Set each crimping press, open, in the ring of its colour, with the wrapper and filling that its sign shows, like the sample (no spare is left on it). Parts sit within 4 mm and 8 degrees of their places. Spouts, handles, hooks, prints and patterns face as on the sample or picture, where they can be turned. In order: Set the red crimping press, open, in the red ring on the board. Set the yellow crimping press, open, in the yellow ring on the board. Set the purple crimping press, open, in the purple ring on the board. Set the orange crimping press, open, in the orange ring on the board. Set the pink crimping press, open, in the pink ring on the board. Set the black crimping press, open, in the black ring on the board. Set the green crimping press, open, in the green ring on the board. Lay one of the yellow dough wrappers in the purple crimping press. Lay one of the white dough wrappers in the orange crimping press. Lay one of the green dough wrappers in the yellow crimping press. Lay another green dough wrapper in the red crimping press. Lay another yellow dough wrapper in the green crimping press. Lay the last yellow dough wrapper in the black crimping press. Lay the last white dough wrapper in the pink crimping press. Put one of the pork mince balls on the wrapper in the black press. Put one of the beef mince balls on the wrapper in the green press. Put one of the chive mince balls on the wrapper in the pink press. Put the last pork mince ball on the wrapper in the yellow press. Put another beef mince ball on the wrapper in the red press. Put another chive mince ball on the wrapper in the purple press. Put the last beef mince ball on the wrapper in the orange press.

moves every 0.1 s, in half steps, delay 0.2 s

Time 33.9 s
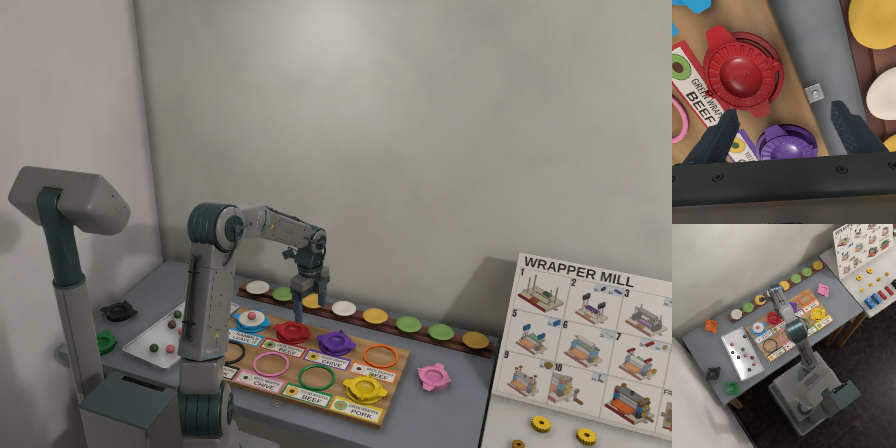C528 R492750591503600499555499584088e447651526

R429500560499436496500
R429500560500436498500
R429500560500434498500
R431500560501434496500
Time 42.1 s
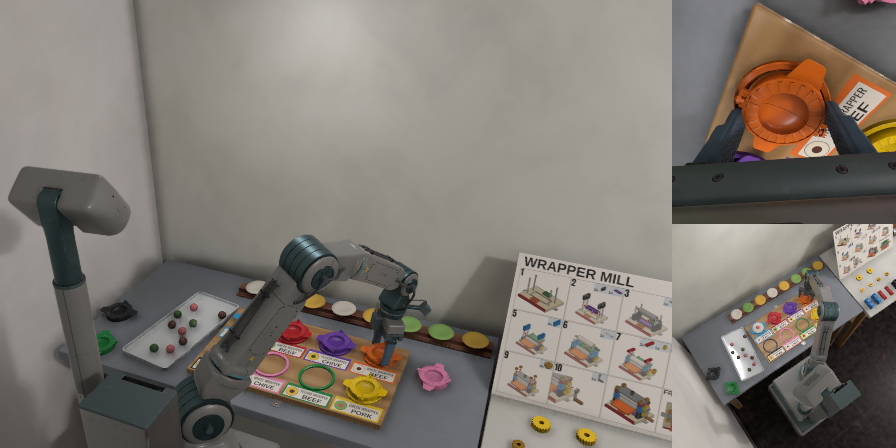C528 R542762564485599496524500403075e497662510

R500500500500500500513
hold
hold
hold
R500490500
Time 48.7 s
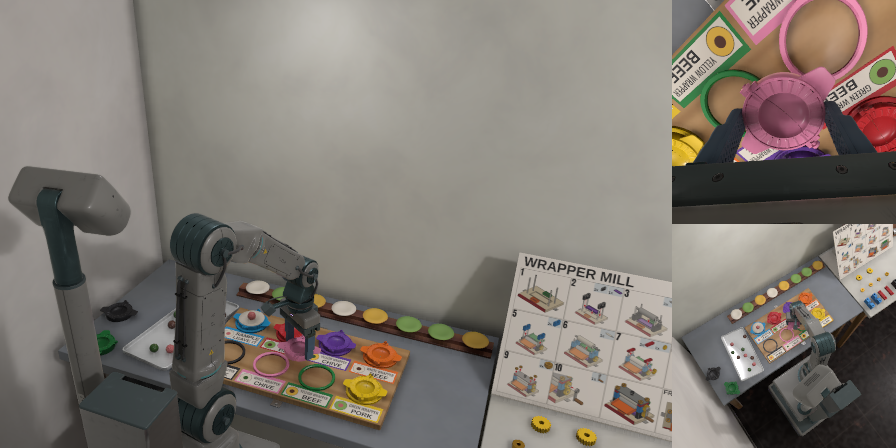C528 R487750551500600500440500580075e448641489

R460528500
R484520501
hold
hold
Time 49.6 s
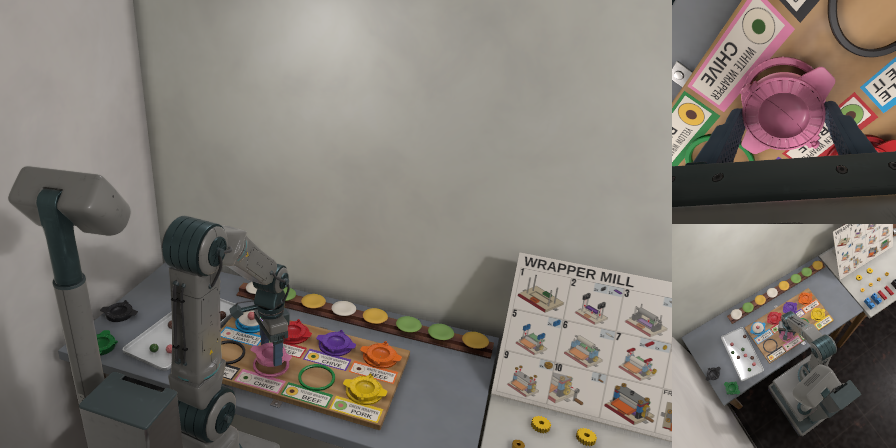C528 R471756551499600501451499587075e446641488

R500524500
R500512500
R500504500
hold
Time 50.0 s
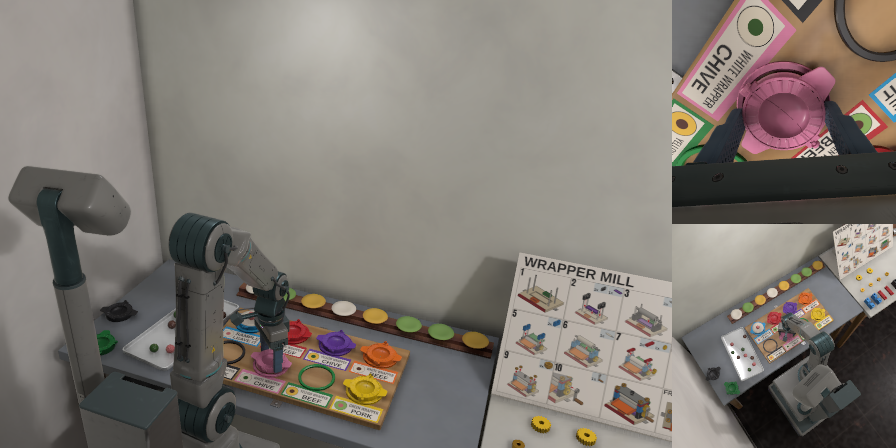C528 R471761551499600501451499587075e448642492

hold
R500500500500498500513
hold
hold
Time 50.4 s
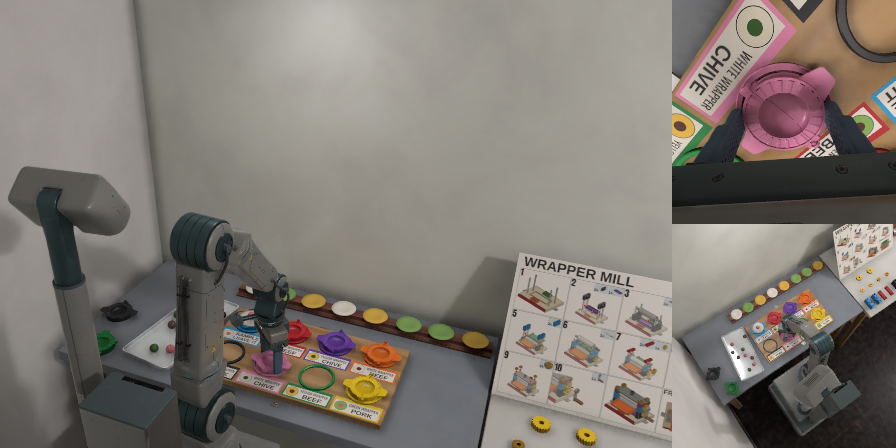C528 R471762551500600501451499587075e448642492

hold
R500498500
R500482500
R494464503
R470448515500496500500
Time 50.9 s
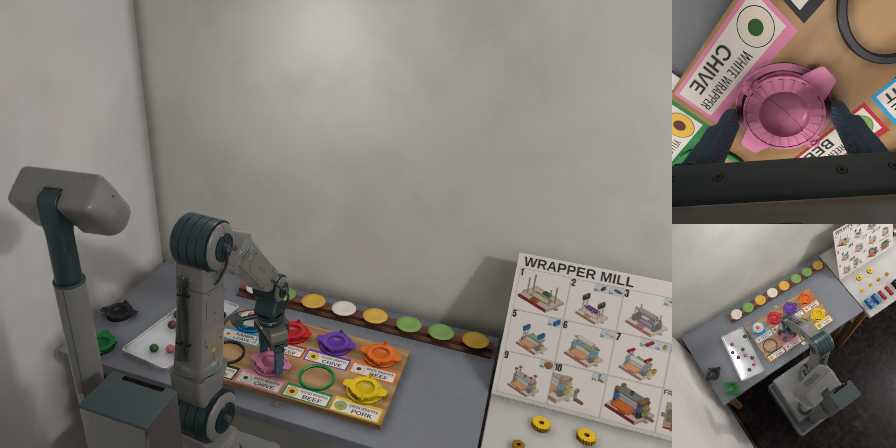C528 R471762551500600501450499587088e448642492

R442446528500490498500
R419462537500478498500
R405482542500466500500
R400496547502456500500
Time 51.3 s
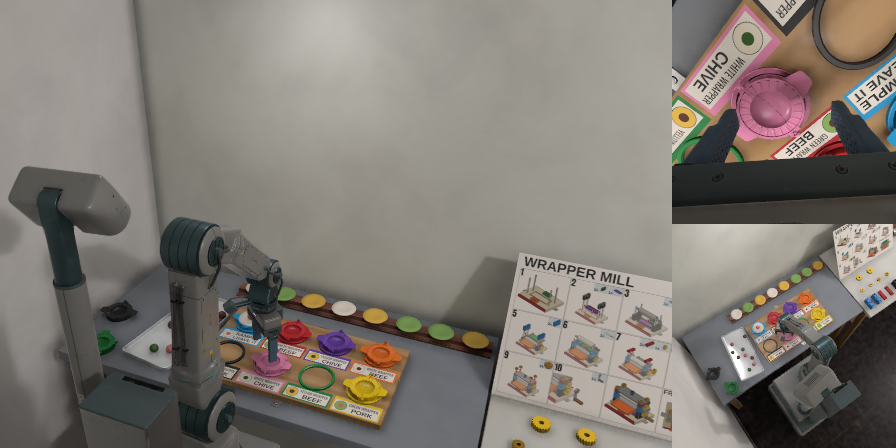C528 R465752554500600501447499585088e444641486

R398500547502452500500
R398500545500450500500
R398500547500448500500
R398500547502448502500
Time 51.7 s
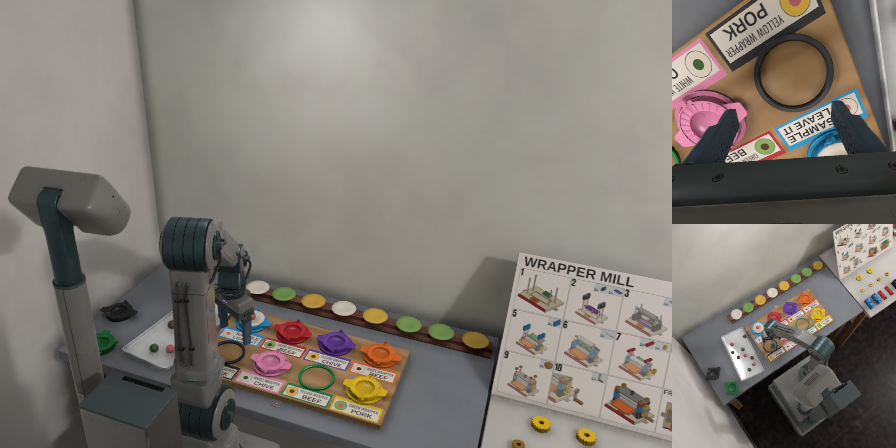C528 R444750563501600501425500566088e443641490

R398500547502450502500
R400500547502450500500
R398500547502450500500
R398500547502450502500
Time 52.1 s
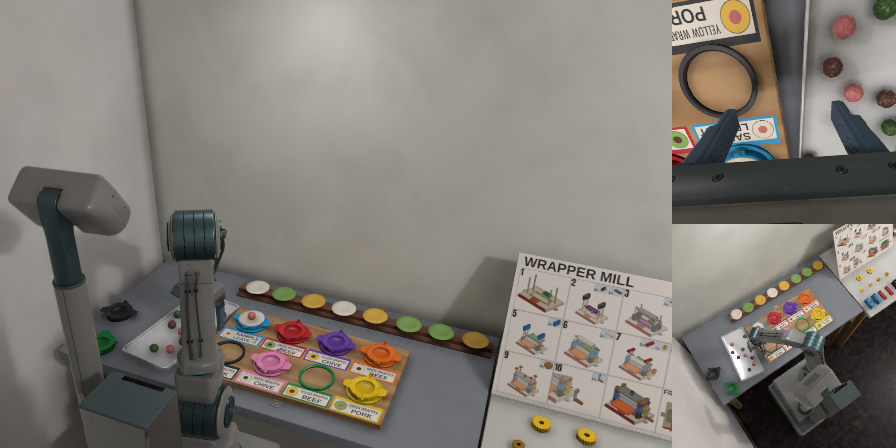C528 R424750572500600502407500537088e442643501

R398500547502448502500
R398500547502448502500
R398500545502450502500
R398500545502450502500
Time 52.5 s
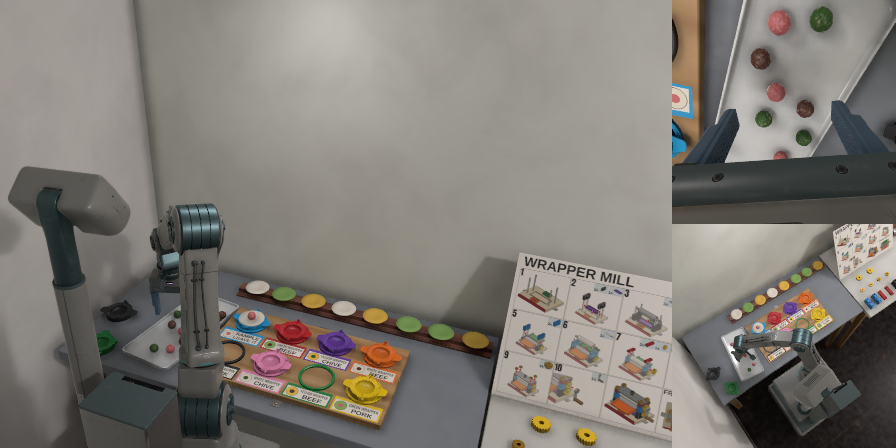C528 R402750582500600503400500500088e439647516

R398500547502450502500
R398500547502450502500
R400504547502454502500
R403514542502464502500
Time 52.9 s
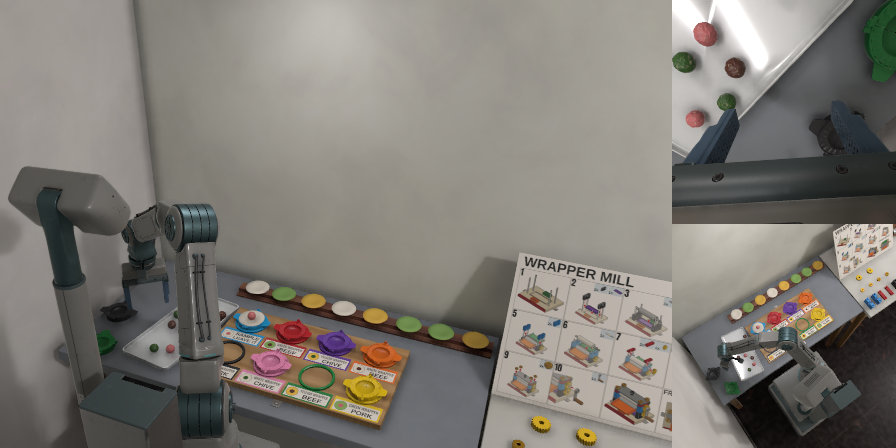C528 R377750593498600504409500458088e432655531

R413528538502474500500
R441536526500486500500
R472536513500494502500
R493520505
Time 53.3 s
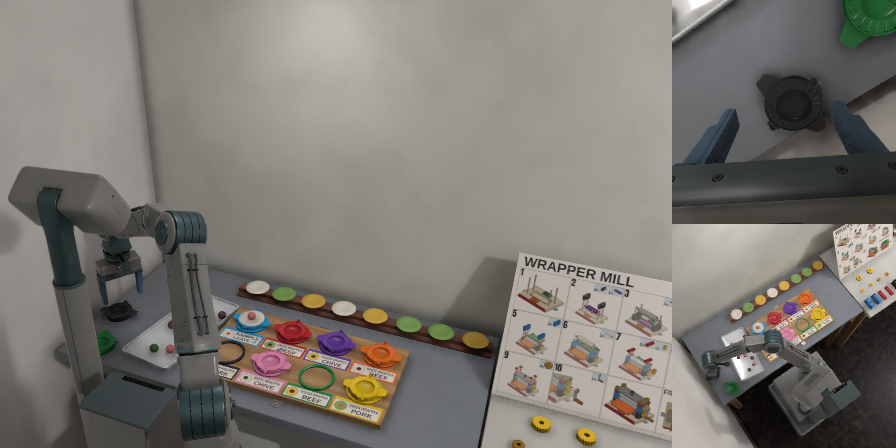C528 R357753602497600504424500435088e422667544

hold
hold
R502500500
hold
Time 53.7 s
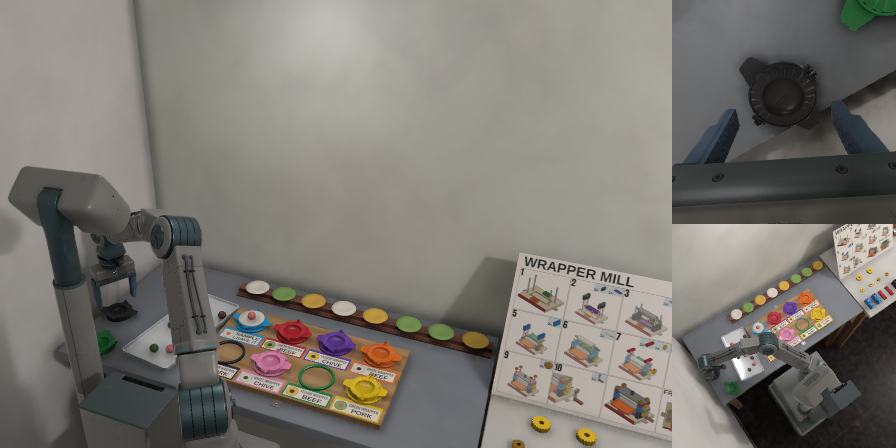C528 R353758603496600504426500432088e419671547

hold
R500510500
R500522500
R500534500
R500536498
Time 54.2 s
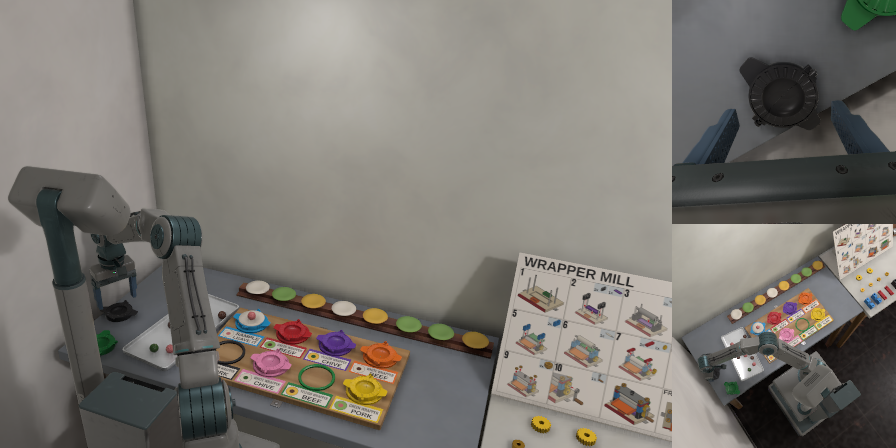C528 R353759603496600504426499433088e419671547

R500530498
R502520500
R502510500
hold
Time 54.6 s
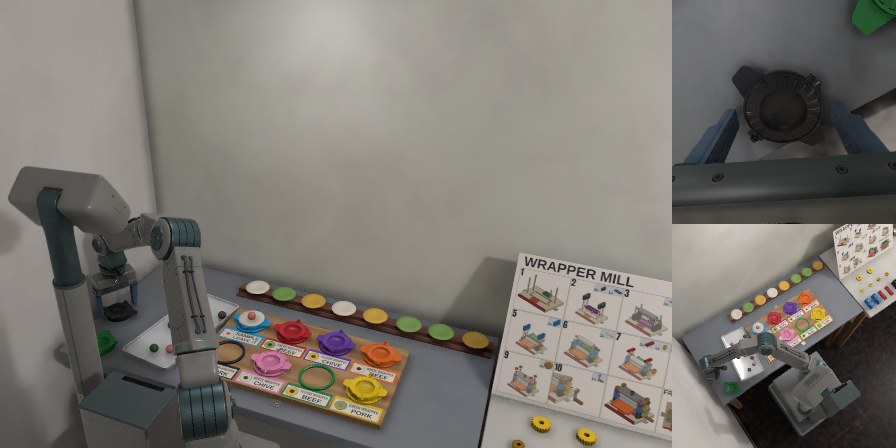C528 R353766603496600504426499433088e418673549

R500500500
R500500500500500500483
hold
hold
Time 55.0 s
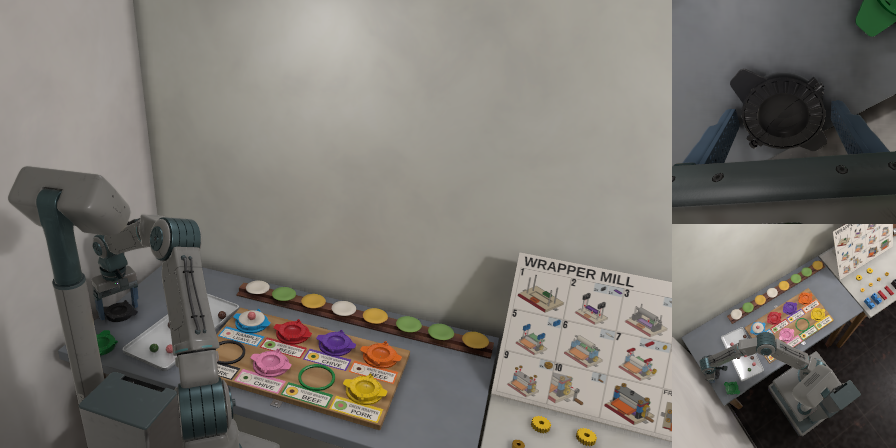C528 R353767603496600504426499433088e418673549

hold
R500500500500500500494
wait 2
R502482500
R504462499
R517436491e523472482
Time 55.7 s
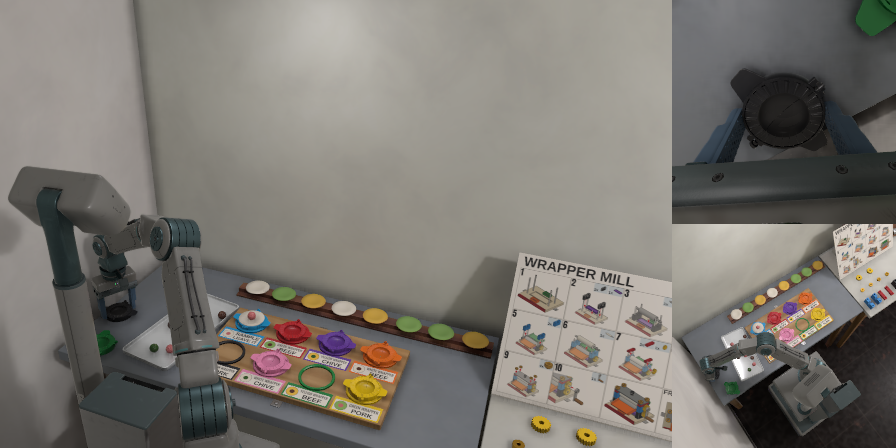C528 R353767603496600504426499433075e418674549

R534426482
R562436470500504500500
R580458459500506498500
R594480454500506498500
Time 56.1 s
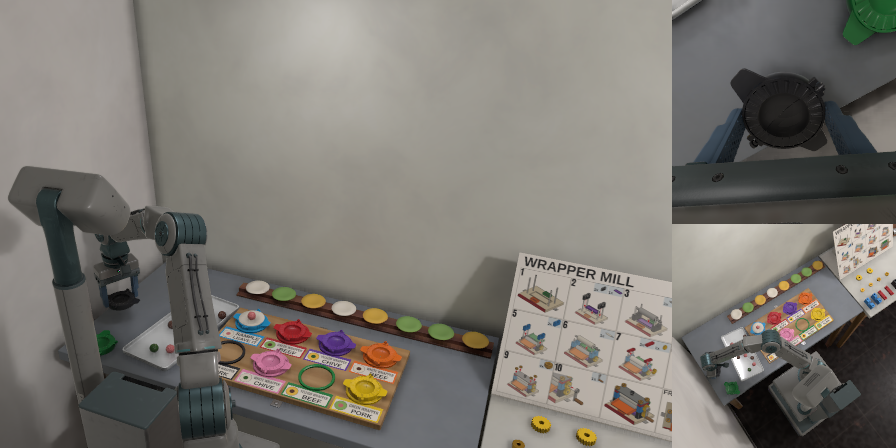C528 R358754601495600504426499433075e422668545

R596494454498506500500
R598500452498506500500
R598500452500506500500
R598500452500506500500
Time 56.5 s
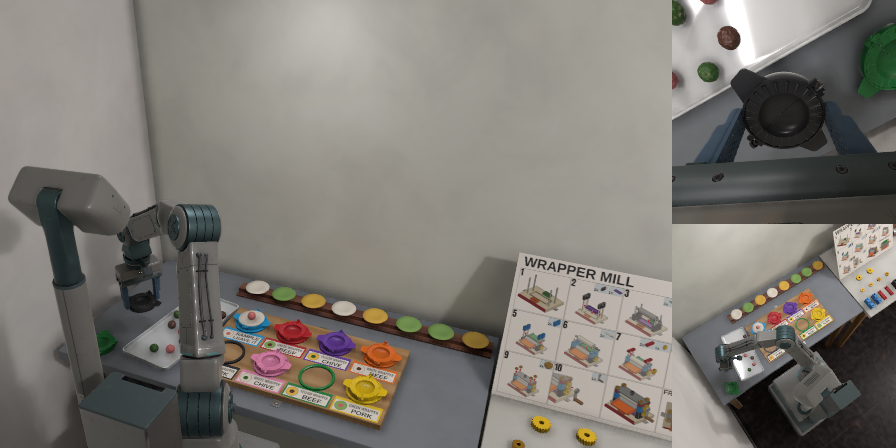C528 R378750591496600504423499437075e434656532

R598500452498508498500
R596500452498508498500
R596500452500506500500
R598498452500506500500
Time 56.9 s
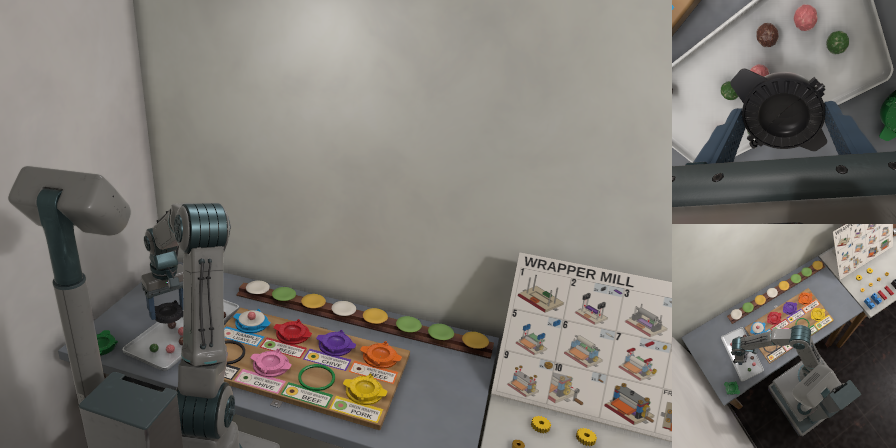C528 R399750581496600504420499441075e442647517

R598498454500506500500
R596500454500506500500
R596504452498508498500
R592516453498506498500
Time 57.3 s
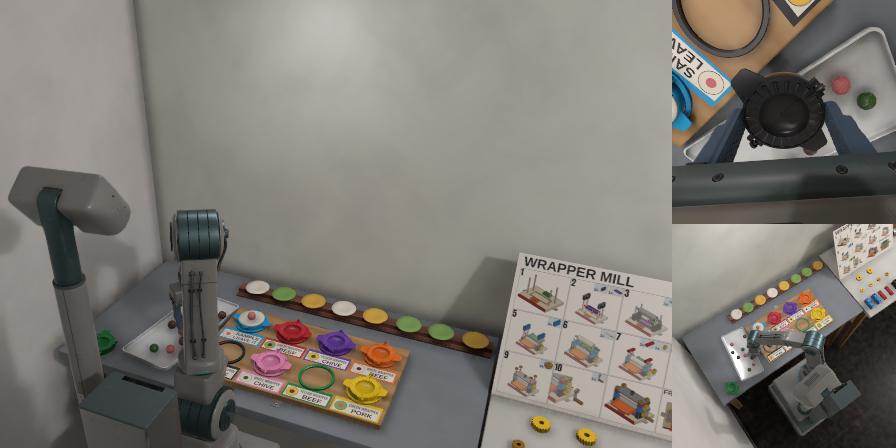C528 R420750571496600505417499444075e444643500

R584530458500504500500
R558542472500502500500
R530548487
R510540496
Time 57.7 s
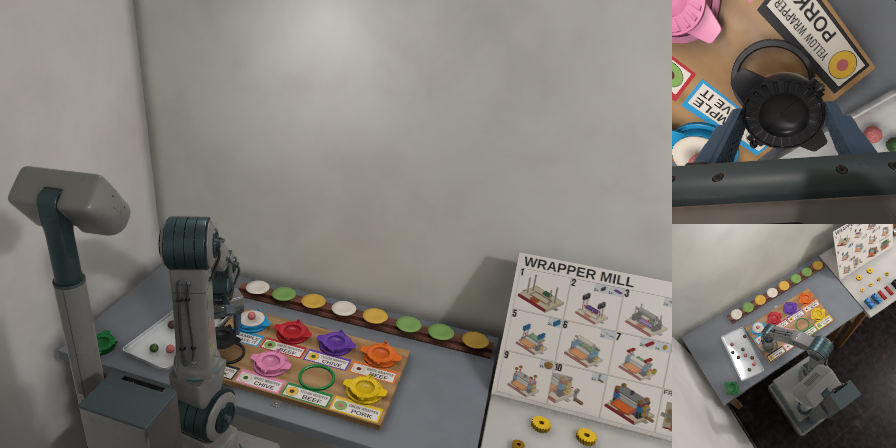C528 R438754562496600505415499448075e442641490

R502526500
R500512500
hold
hold
